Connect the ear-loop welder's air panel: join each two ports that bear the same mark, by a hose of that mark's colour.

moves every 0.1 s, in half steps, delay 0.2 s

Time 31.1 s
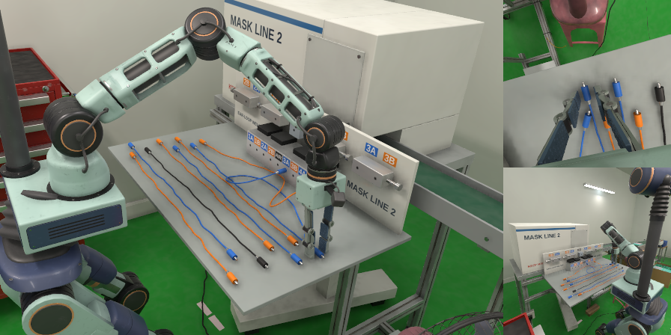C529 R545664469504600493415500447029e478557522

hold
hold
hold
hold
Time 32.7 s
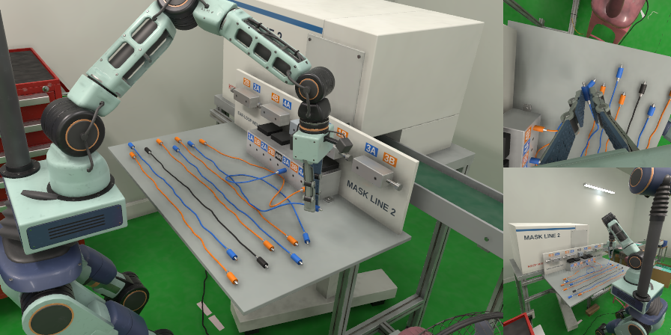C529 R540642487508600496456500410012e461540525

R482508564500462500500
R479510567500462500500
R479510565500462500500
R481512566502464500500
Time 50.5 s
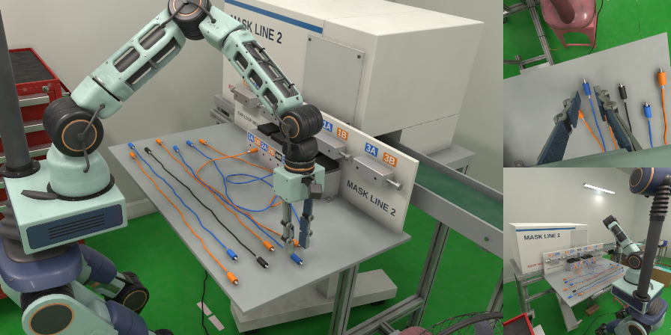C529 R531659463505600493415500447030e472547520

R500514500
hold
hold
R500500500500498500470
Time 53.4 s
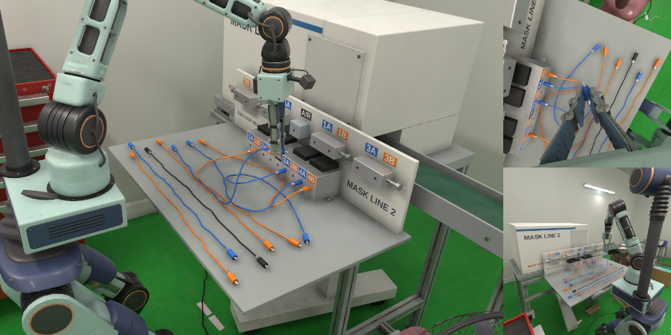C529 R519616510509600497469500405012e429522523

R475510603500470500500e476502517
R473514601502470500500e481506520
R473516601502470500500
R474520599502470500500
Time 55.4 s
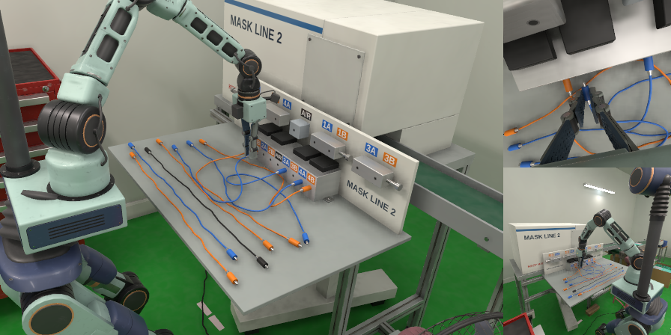C529 R508657573507600505553500415012e433538547

R525504499
R526504504e514516511
R521500509
R519498515503498497500
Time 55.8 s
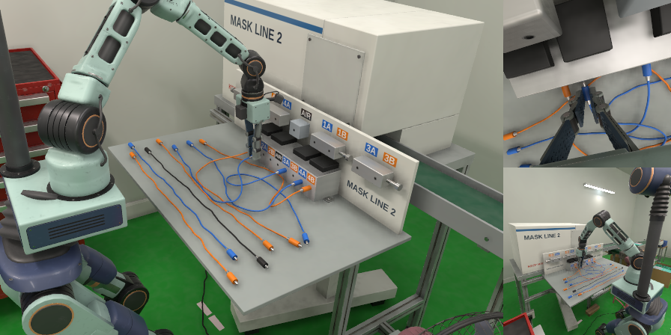C529 R511657573507600504553500415012e435539547

R527496516503500495500
R534494522506500493500
R539494525507500489500
R539494525
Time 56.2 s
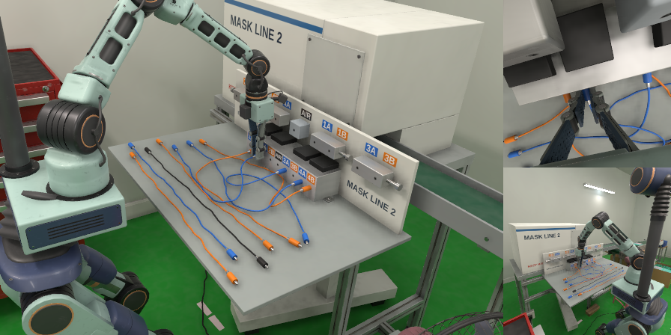C529 R513657575506600504553500415012e437542549

R531494519
R522494513504500493500
R511496507503500495500
R502498500503500497500
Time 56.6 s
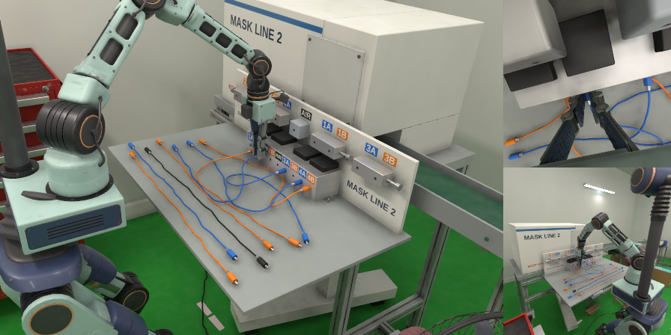C529 R514657575506600504553500415012e438543549

R495500497500500500500
R493500494
hold
hold
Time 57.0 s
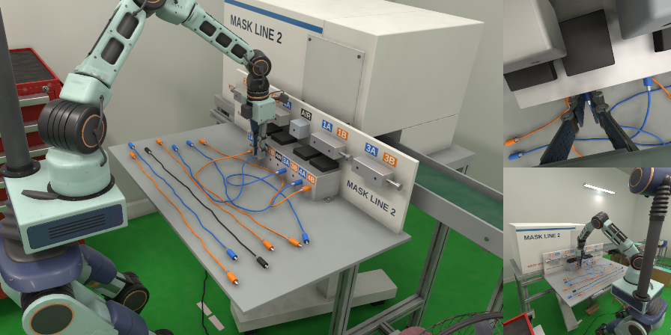C529 R514657575507600504553500415012e438542549

R493500494500500502518
hold
hold
hold
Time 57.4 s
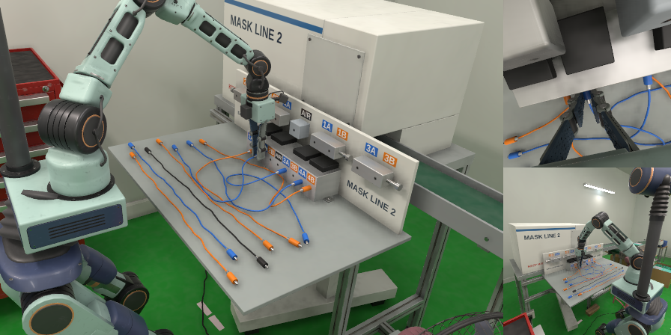C529 R513657574506600504554500416024e437542548

hold
hold
R500486500500498500500
R498460500500492498500
R485446503500482498500
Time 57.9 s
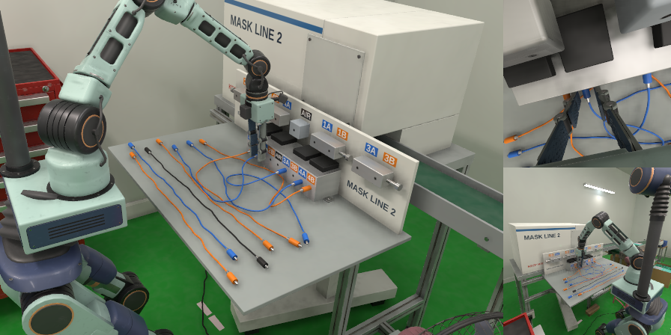C529 R513657574506600504554500416030e437541548

R463450510500472500500
R446468521500464500500e464470480
R435486526500462500500
R428498529500462500500
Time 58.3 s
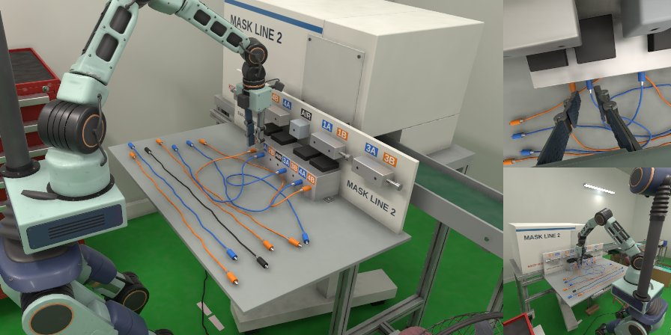C529 R508647576506600506567500425030e431534543

R430500529500462500500
R428500529500462500500
R428500531500462500500
R428500531498462502500
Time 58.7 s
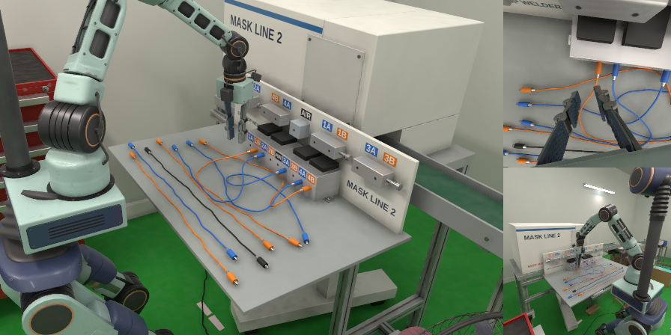C529 R492646582505600508586500448030e424529539

R428500529498462502500
R428500529500462500500
R428498529502462500500e475492492
R428500529500462502500
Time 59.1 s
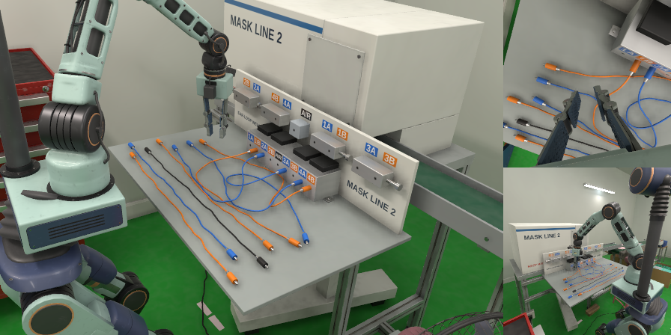C529 R477646589503600508597500475030e419526536

R430502529500462502500
R428504529500462500500
R428506529500462500500
R428510529500462500500
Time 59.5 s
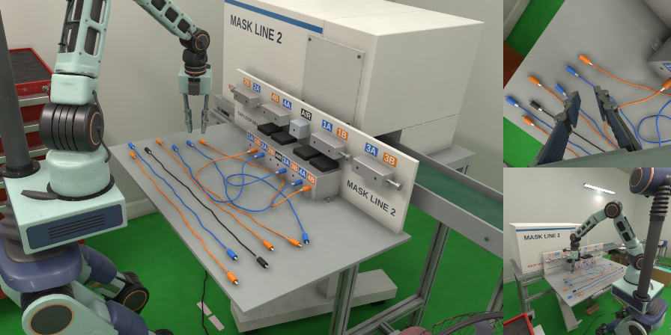C529 R461646595500600508600500504030e414525535

R430512529500462500500
R430516529500462502500
R432518530500464502500
R441518524502468500500
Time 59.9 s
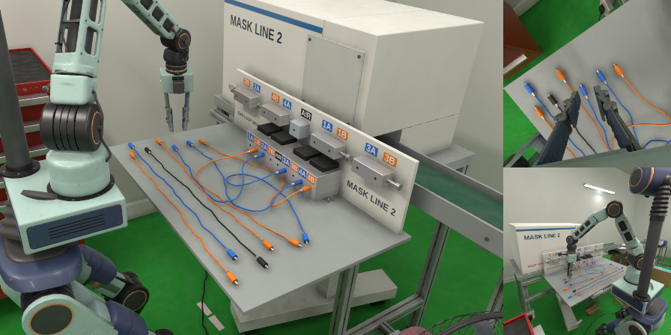C529 R445648602498600508594500533030e411526537

R457514517502476500500
R475508511500486500500
R488504506
hold
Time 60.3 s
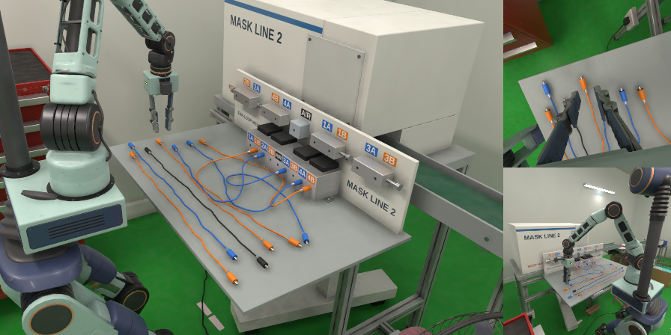C529 R434652606496600507585500552030e409527539

hold
hold
hold
R500516500
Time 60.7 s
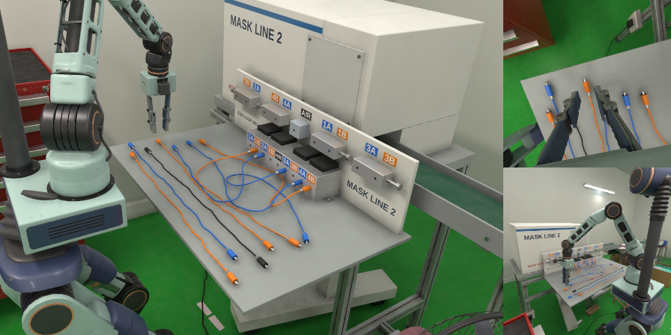C529 R433652607496600507585500553030e409527539

R500532498
R500544498e499516522
R500546500e500520527
R500540500e503516521
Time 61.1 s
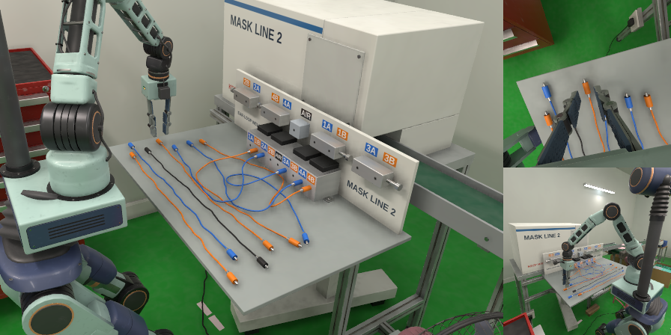C529 R433658607496600507585500553030e410530542

R500528498e503512515
R500514500
hold
hold
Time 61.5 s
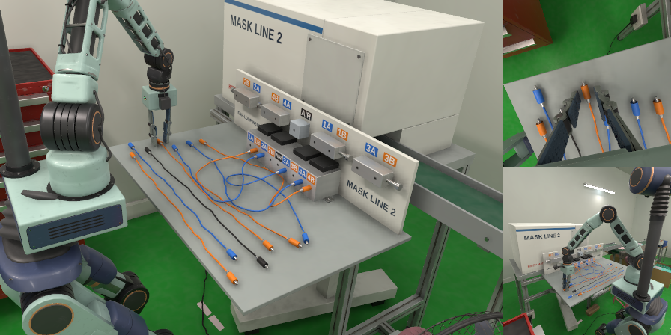C529 R433664607496600507585500553030e410532546

R500500500500500500470
hold
hold
hold
hold
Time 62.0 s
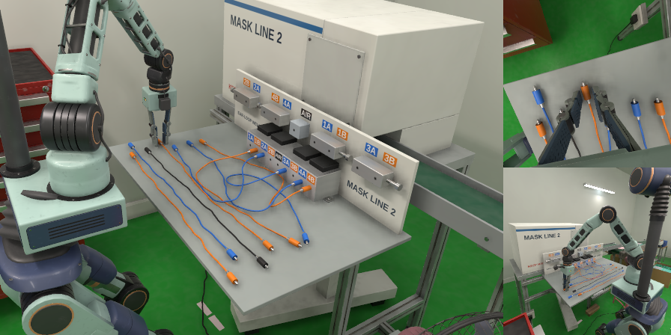C529 R433664607496600507585500553013e410532546

hold
hold
hold
R500474498500502500500
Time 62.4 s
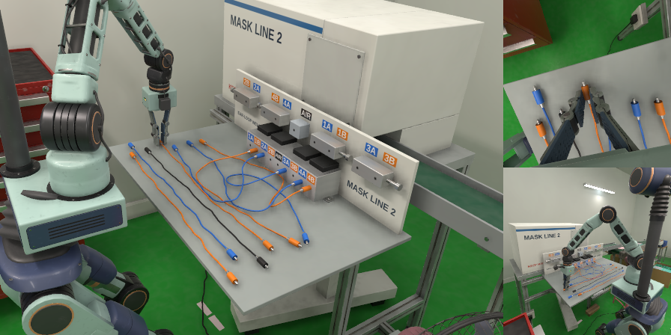C529 R433664607496600507585500553012e410532546

R505448497500506500500
R520426486500514500500
R534418475500522500500
R545416465500526502500
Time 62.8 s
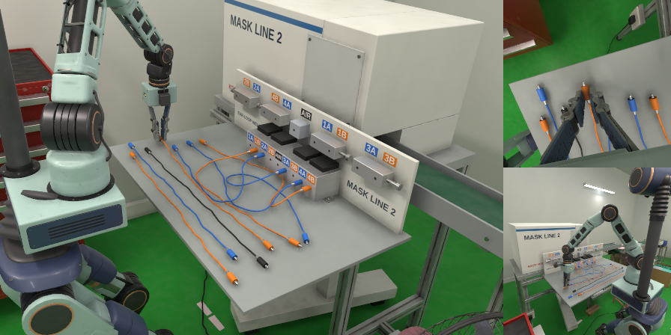C529 R434659606496600507586500551012e409530542

R552416460500528502500
R556418461498530500500
R556420459498530500500
R559426458498530500500
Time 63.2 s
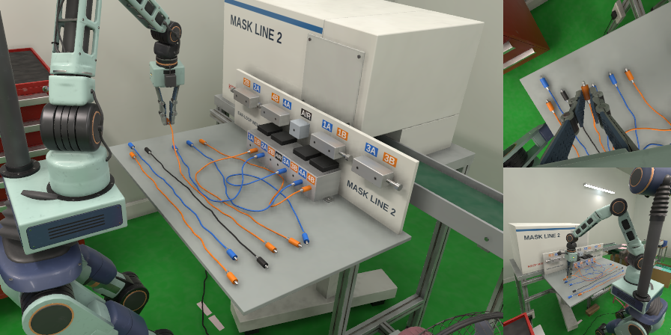C529 R444638598497600509595500532012e411520526

R566432453498530500500
R571444448500532500500
R576454445500534500500e506492473
R581468440498532500500
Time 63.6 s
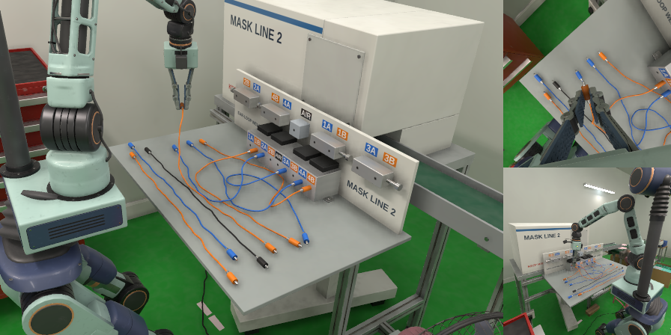C529 R458622588499600509600500509012e413516515

R581480440498532500500
R586492437498532500500
R585500439500530500500
R585510439500530498500
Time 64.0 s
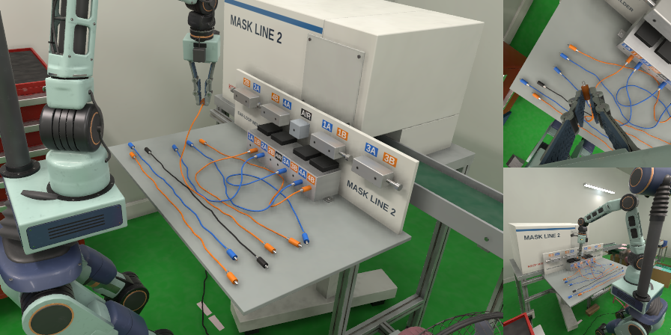C529 R475616575501600509599501483012e416516513

R586514437498530498500
R583516439498530500500
R585520439500530500500e532516532
R581530442500530498500e535520536
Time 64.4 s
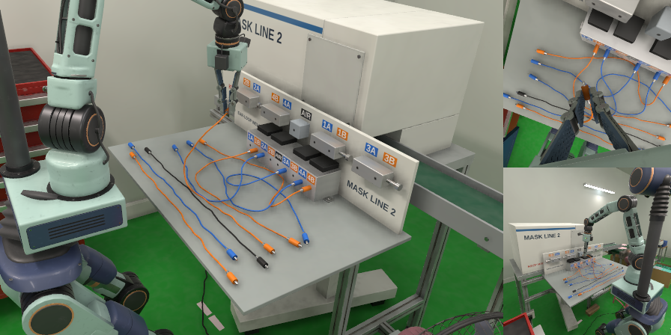C529 R494618561503600508592500461012e422518517

R578540446498532498500
R574556453498532498500
R566570461500532498500
R554580471500532498500
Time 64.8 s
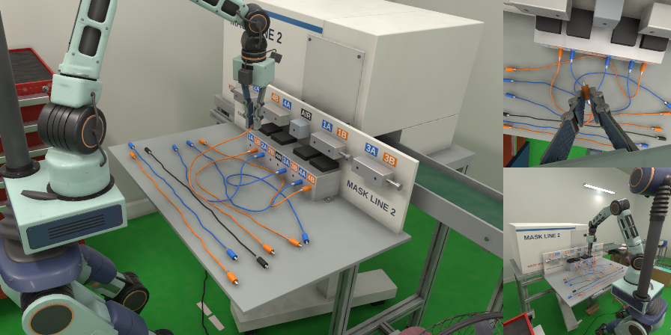C529 R512626549504600507580500440012e432523525

R546588479500530498500
R536588485500528498500
R529582490500524498500e541544536
R520564492500518500500
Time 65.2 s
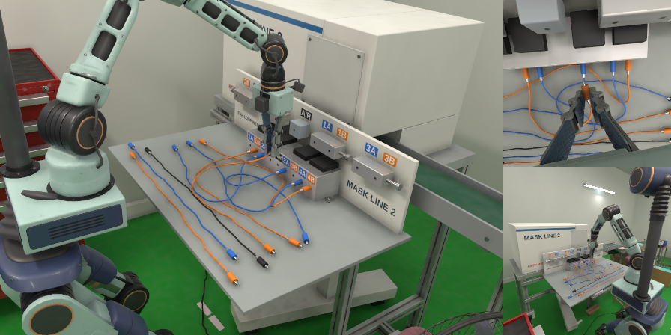C529 R522641543506600506566500425012e441530531

R515546497500514500500
R509522498
hold
R498500502
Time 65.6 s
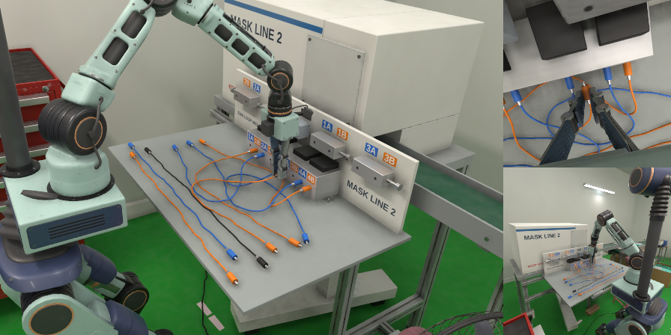C529 R528656541507600505553500415012e449539537

hold
hold
hold
R513500499
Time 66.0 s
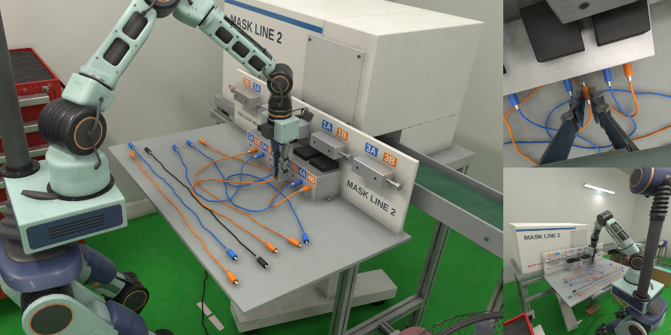C529 R528657541507600505554500416012e449539537

R523502497
R524504501
R521502507
R520498513501500496500
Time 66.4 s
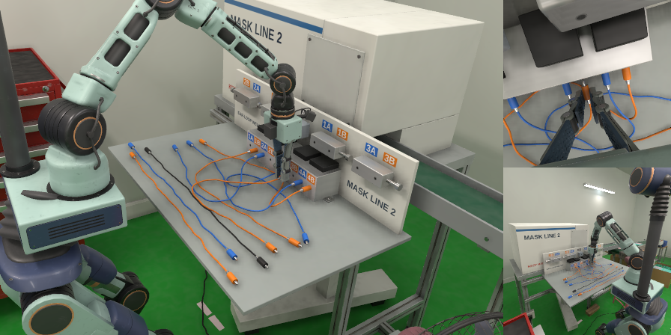C529 R531657541507600505554500416012e452541538

R525496516503500495500
R534496522504500493500
R539494525507500489500
R538494523
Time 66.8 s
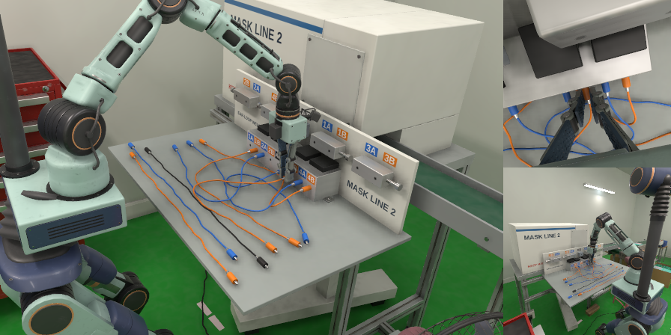C529 R533657542506600505554501416012e454543538

R531494519
R522496513504500491500
R513498507501500494500
R502498500501500496500
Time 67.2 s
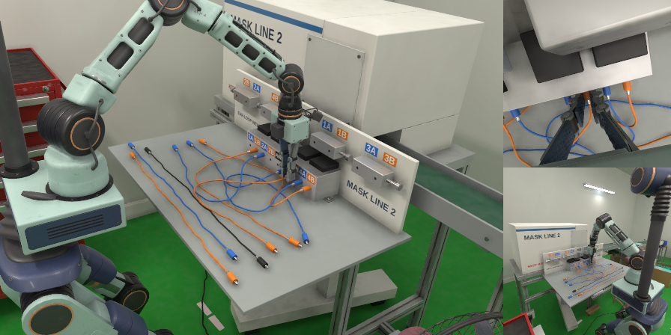C529 R534657543506600505554501416012e454543538

R495500497500500498500
R493500496500500500500
hold
hold
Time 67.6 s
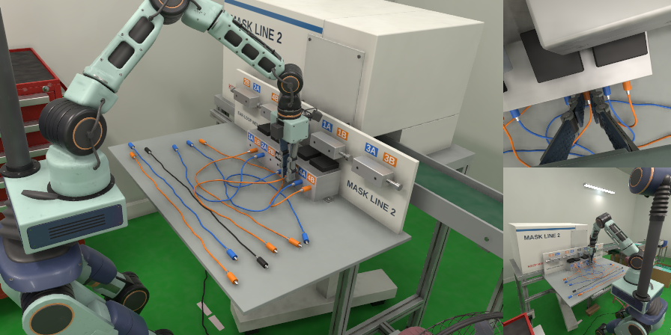C529 R534657543507600505554500416012e453542538

R495500497498500502518
hold
hold
hold
hold
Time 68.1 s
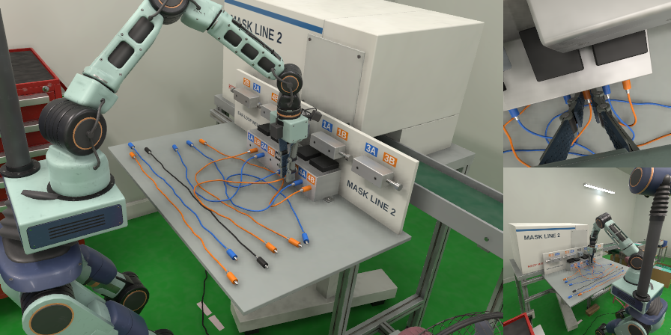C529 R533657543506600504553500415025e453542538

hold
R498486500502504500500
R497462497502508498500
R493446484500516498500e472478496
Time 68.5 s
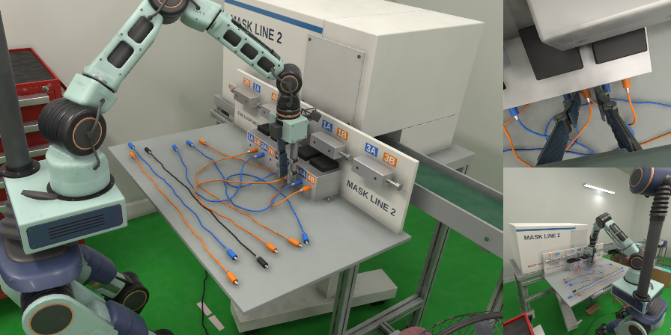C529 R533656543506600504552500415030e453542538

R489450465500528500500
R485466446500536500500
R483484431500538500500
R482496426500538500500
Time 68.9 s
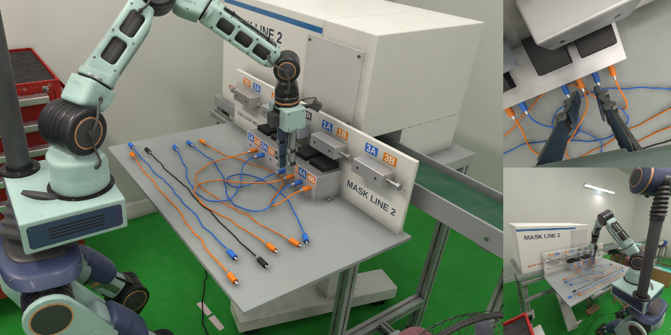C529 R531646535508600503535500406030e447536535

R482502426500538500500
R482502426500538502500
R482500424498538502500
R484500425498538500500
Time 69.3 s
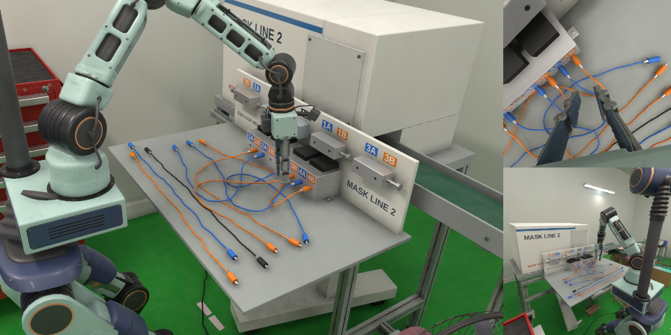C529 R526646519509600501507501400030e445533532

R482500424500538500500e501496494
R482500424500536502500
R482500426498538502500
R480500426498538500500
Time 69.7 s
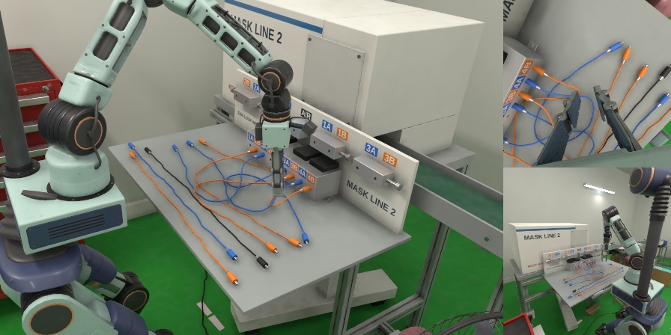C529 R523646505509600499481501402030e445531530

R480502426500538500500
R482504424500538500500
R484506425500538500500
R482510426500536502500e526512495
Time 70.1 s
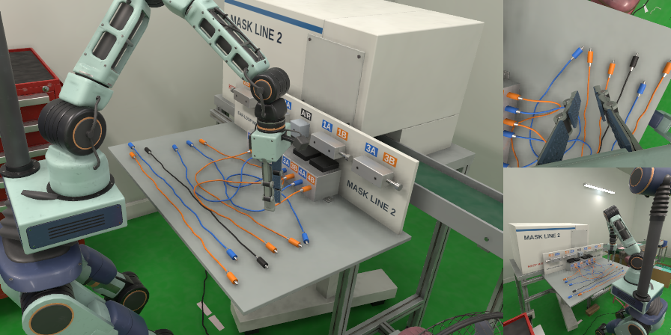C529 R518646486508600496451501413030e447531527

R484512427498536502500
R483516429498538500500
R483518429500538500500
R485516437500532500500
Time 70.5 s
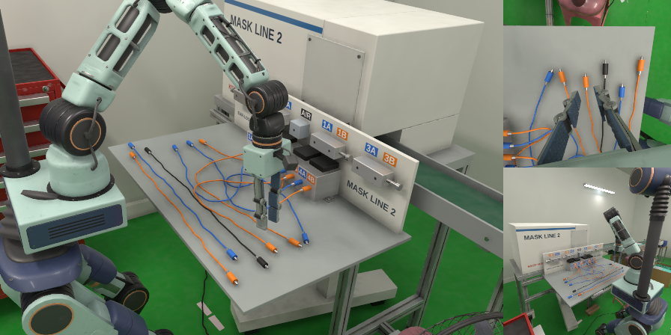C529 R514649470506600494428500431030e454534524

R492514455500522500500
R494508474498514500500
R498504489
hold
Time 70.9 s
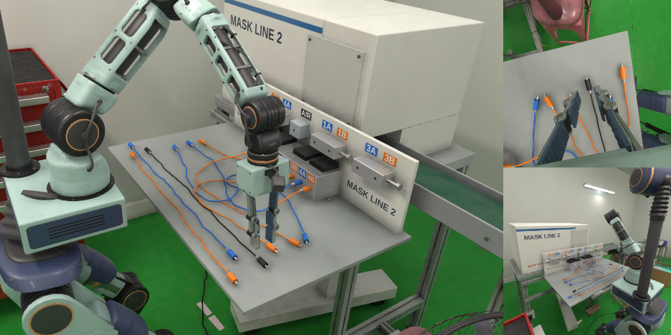C529 R512652460505600493417500445030e459536521

R500500500
hold
R500508500
R500524502
R500538502
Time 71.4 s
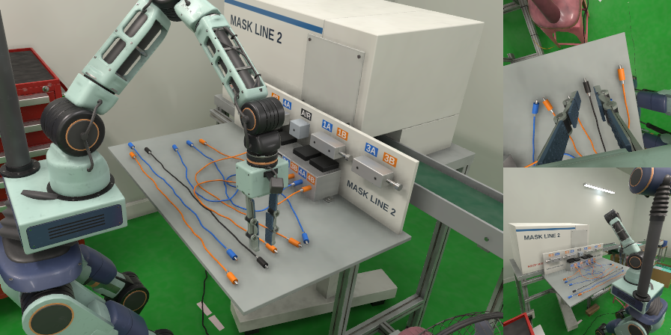C529 R511652459505600493416500446030e460536521

R500546500e525520499
R500542500500498500500e523520499
R498534500
R500522502
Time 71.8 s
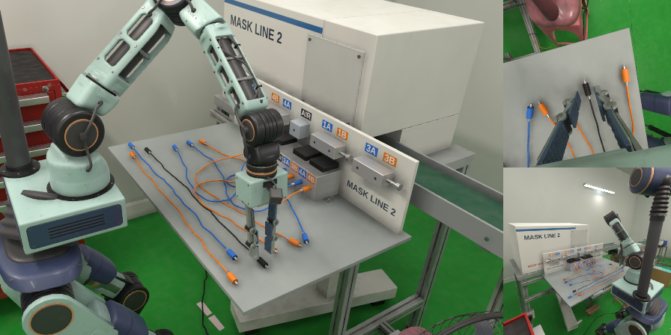C529 R511661460505600492416500446030e464540521

hold
R500500500
hold
R500500500500500500470
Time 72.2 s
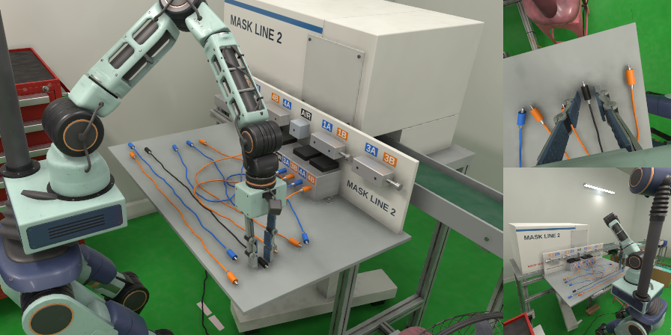C529 R511664460505600493416500445030e466541521

hold
R500500500
hold
hold
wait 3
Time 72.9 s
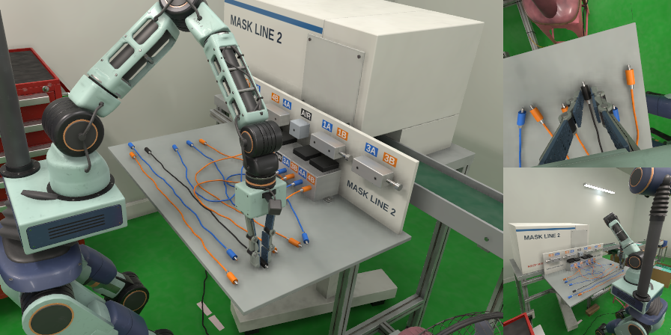C529 R511664460505600493416500445013e466541520

hold
hold
hold
hold
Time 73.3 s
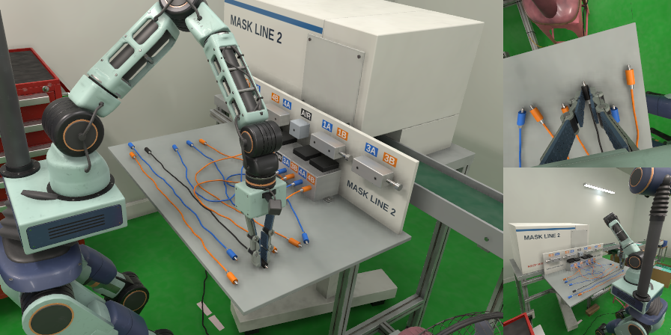C529 R511664460505600493416500445012e466541520

R502474502500496500500
R504448509500488500500
R513436532500476500500
R526440557500468500500
R531446571500464502500e460482524
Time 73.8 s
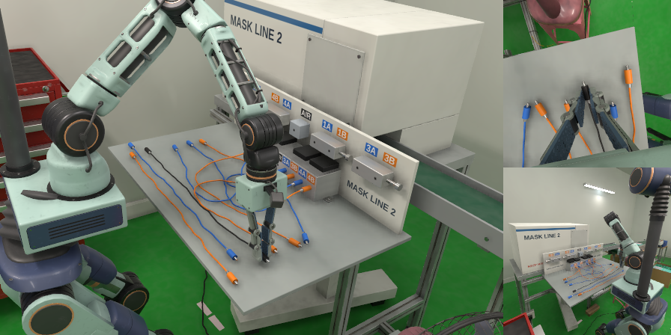C529 R512657461506600493420500440012e459536521

R532454575500462502500e464488523
R529462580500462500500e465486517
R522470585502462500500e466486513
R514480585502462500500e471488512
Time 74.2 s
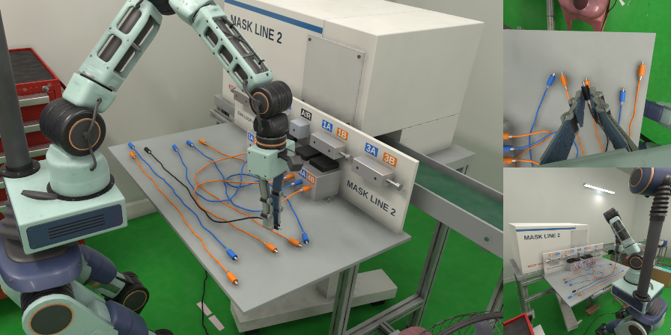C529 R519646477507600494440499420012e451533526

R509488586502462500500
R501496588500464500500
R494502591500464500500
R491508594502462498500
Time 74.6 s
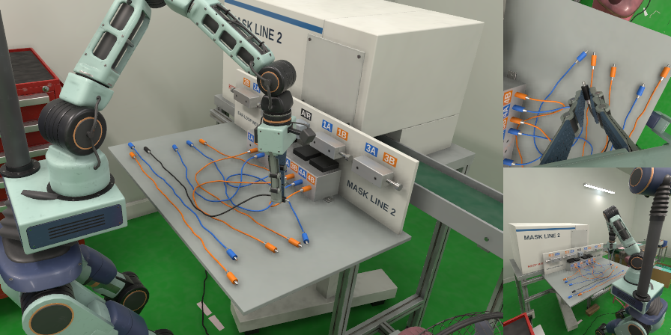C529 R522642496508600497465500406012e444530529

R487510593502462498500
R485512593500462500500e478502518
R485512595500462500500e481506522
R487512593502462500500
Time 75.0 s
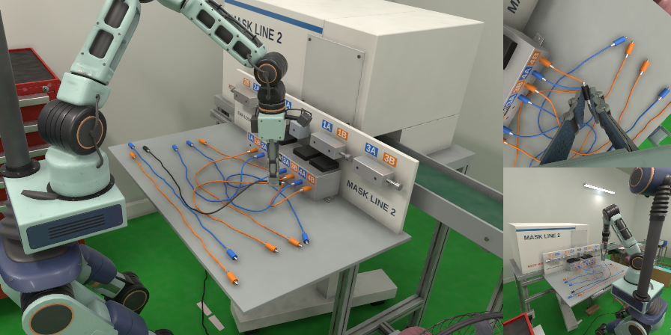C529 R520643516509600499494500400012e438529532

R487512593502462500500
R490518590500464500500
R493524589500462500500
R498534584502462500500
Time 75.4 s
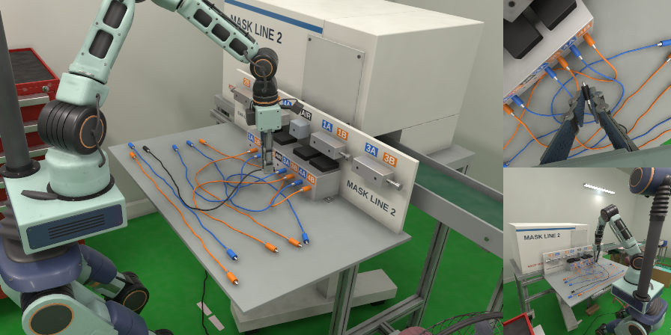C529 R517646536508600502522500403012e436531536

R504540575502466500500
R506538557502474500500e517528526
R503530540502482498500
R502514519502490498500
